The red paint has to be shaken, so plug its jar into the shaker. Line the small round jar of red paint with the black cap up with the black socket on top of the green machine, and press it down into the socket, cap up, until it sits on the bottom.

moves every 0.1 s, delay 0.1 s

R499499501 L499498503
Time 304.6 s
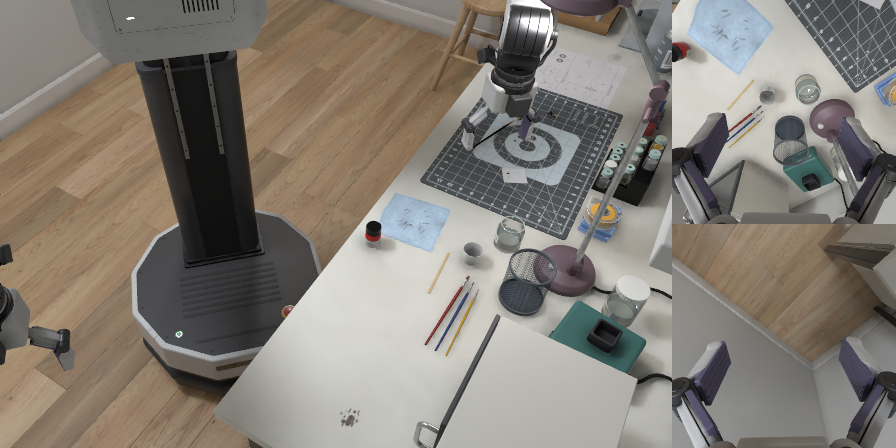C548 R402674344500600500597500524096e386574407 L570676459500600500597500524096e579608536

L494499506501502500500
L486499510502504500500e500502499
L475498513504507499500
L465496516505510499500
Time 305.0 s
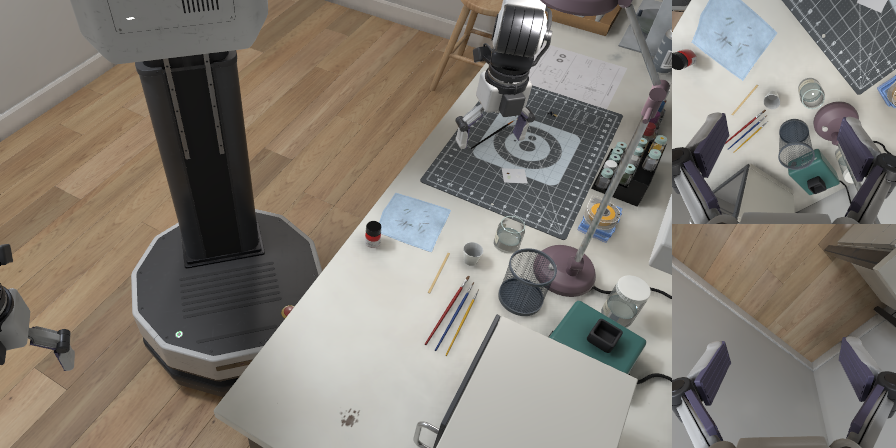C548 R403673344500600500597500524096e387574407 L566676461501600503598499519096e579604535

L456492514507513499500
L451488509507514500500
L449484502509515500500
L448480496509515501500
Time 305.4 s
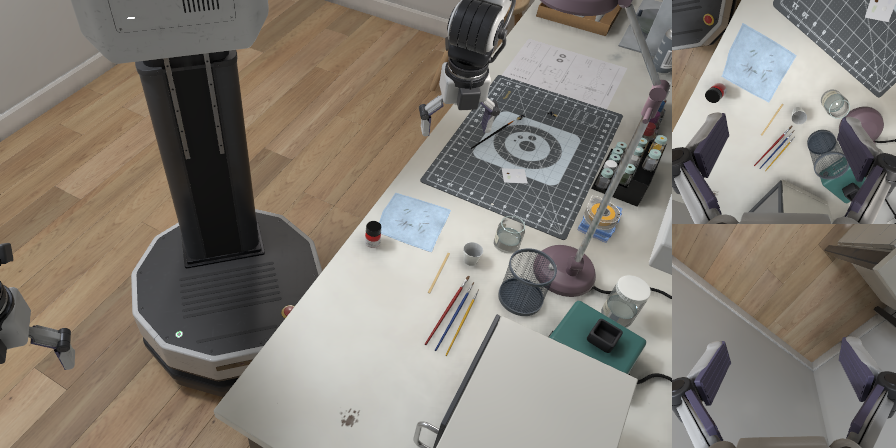C548 R403673344500600500597500524096e387574407 L548673464504599513600496500096e571569513

L451477489508515501500
L455475484508515501500
L459474480508515501500
L461473475507515500500
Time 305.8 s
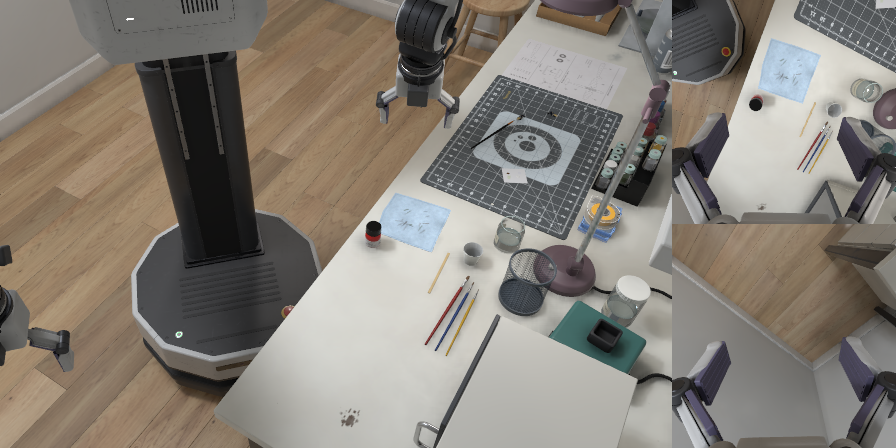C548 R402673344500600500597500524096e387574407 L530663458509597524598497479096e536541480

L465476473506514501500
L470480473506513501500
L478489478505510501500
L486499485503507501500
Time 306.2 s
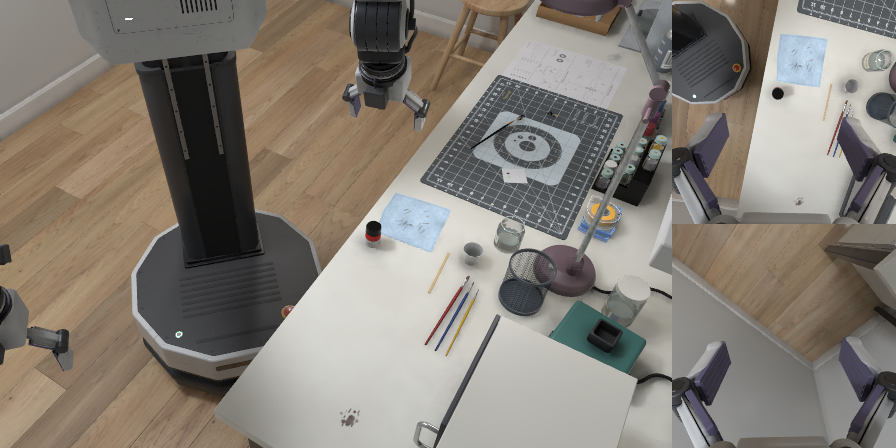C548 R402674344500600500597500524096e387574407 L518656448515594531592498462096e503535467

L493504493502505502500
hold
hold
L500499501
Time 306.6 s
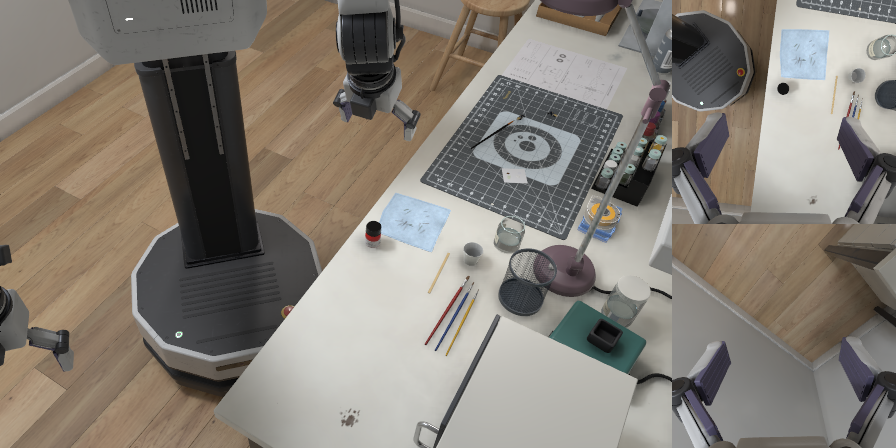C548 R402674344500600500597500524096e387574407 L517657445514594532591501458096e499536464

L499499501
R499500501
R499503501e500508498 L499503501e500506497
R500508501e500513498 L500508501e500511497
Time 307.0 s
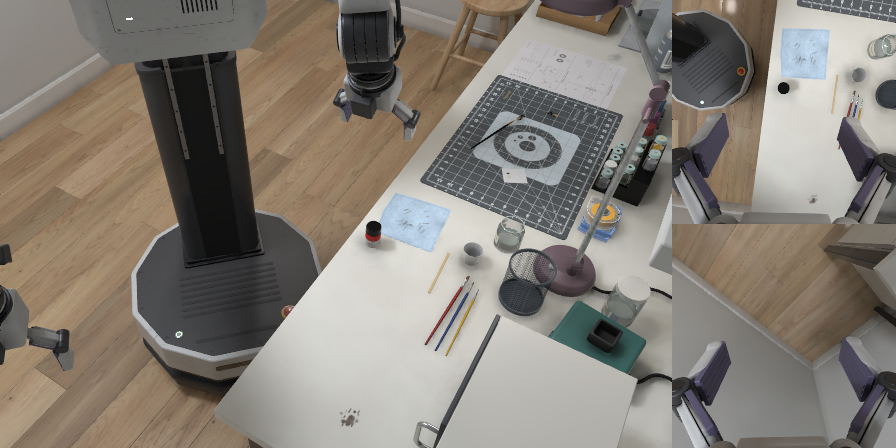C548 R402674344500600500597500524096e387574407 L516657445514594532591501458096e499536464

R500514501e500519498 L500514501e500517497
R500519501e500524498 L500519501e501522497
R499524501e500528498 L500524501e501526495
R499526501e500529497 L500527501e501528494
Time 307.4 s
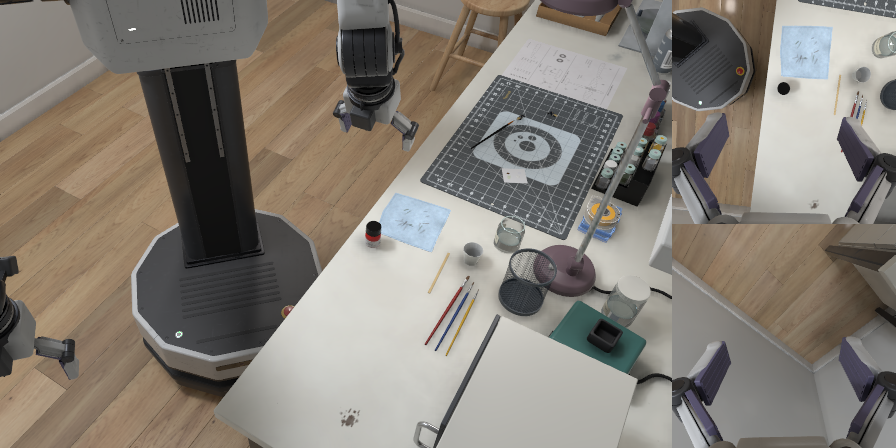C548 R402682344500600500597500524096e387581407 L516665445514594532591501458096e499544463

R500525502e501528498 L500525501e501527495
R500522502e501526499 L500522501e500525497
R500520502e500526499 L500521501e500524498
R500521501e500527498 L499522502e500525498
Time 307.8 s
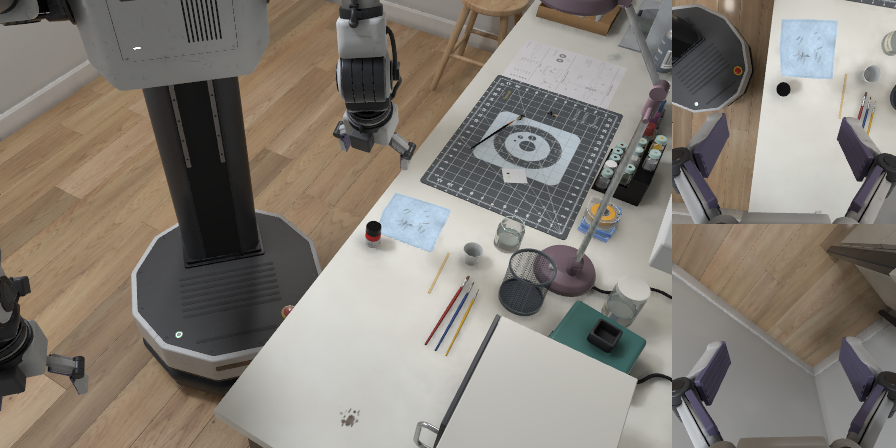C548 R402692344500600500597500524096e387591407 L516675445514594532591501458096e500553463

R500522501e500528498 L499522501e500525497
R500521501e500526498 L500521501e500524498
R499521501e500526498 L500521501e501524498
R499520501e500525499 L500520501e501523499
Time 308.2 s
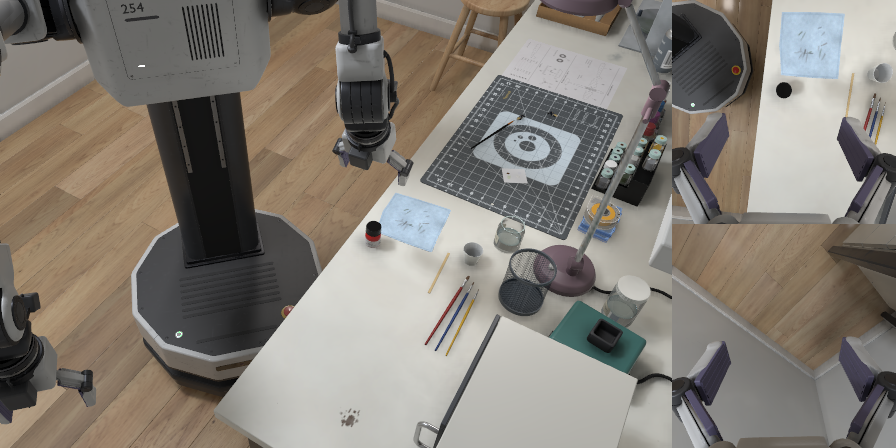C548 R402701344500600500597500524096e387600407 L516684445514594532591501458096e500562463

R500520501e500526498 L500521501e500524498
R500521501e500527499 L500522501e500525498
R500523501e500528498 L500523501e500526497
R500522501e500527498 L500522501e500524498
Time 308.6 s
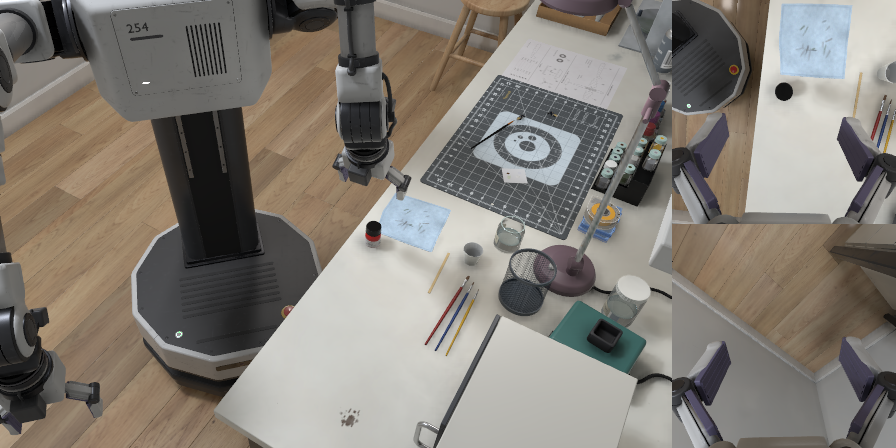C548 R402710344500600500597500524096e387609407 L516693445514594532591501458096e500571463

R500521501e500526499 L500521501e500524498
R500521502e500526499 L500521501e500524498
R499522502e500526499 L500522501e500525498
R499520501e500526499 L500521501e500524499
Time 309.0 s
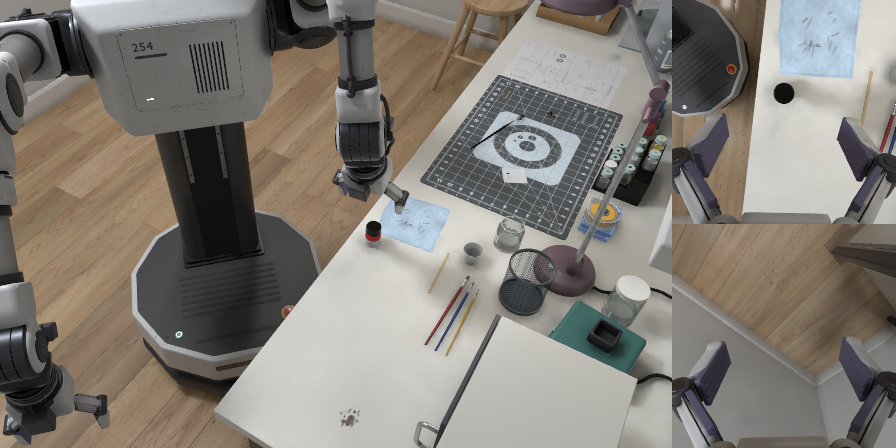C548 R402719344500600500597500524096e387618407 L516702445514594532591500458096e500580463

R500517501e500525500 L499518501e499522501
R500511501e500519500 L499512501e499517502
R500506501
hold
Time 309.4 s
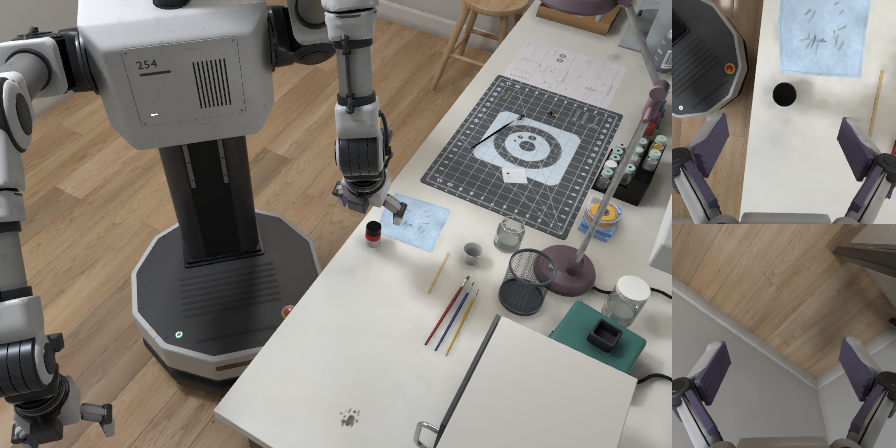C548 R402724344500600500597500524096e387624407 L516707445514594532591501458096e499586464

L500500501
hold
hold
hold
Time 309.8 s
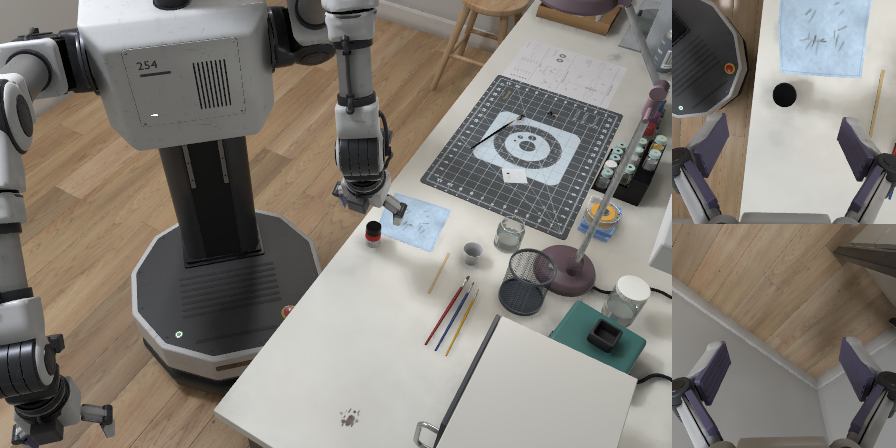C548 R402724344500600500597500524096e387624407 L516707445514594532591501458096e499586464

L501510504500500500479
L502520506500500500471
L504529508
L504532509500499499474
L503529509
